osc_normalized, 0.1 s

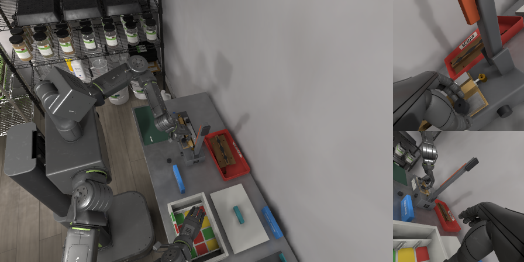R 365 -340 1042, 31 33 -89, 61 65 45, 81, tips 13 -11 103, 18 89 104, 3 89 105, -11 90 102, -24 88 86. L 485 89 934, -1 -1 -100, -100 -6 2, 30, tips 13 -17 105, 20 -60 105, 6 -61 105, -9 -34 55, -18 -33 50. Base. Camera 232 -575 1978, 26 54 -80, 93 -35 7

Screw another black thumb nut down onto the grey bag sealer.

[0.001, -0.004, -0.001, 0.000, 0.000, 0.000, -1.00, 0.000, 0.000, 0.000, 0.000, 0.000, 0.000, 0.000, 0.000, 0.000, 0.000, 0.000, 0.000, 0.000, 0.000, 0.000, 0.000, 0.000, 0.000, 0.000, 0.000, 0.010, 0.49, 0.000, 0.000, 0.000, 0.005, 0.028, 0.006, 0.000, 0.000, 0.000, 0.000, 0.000, 0.000, 0.000, 0.000, 0.000, 0.000, 0.000, 0.000]
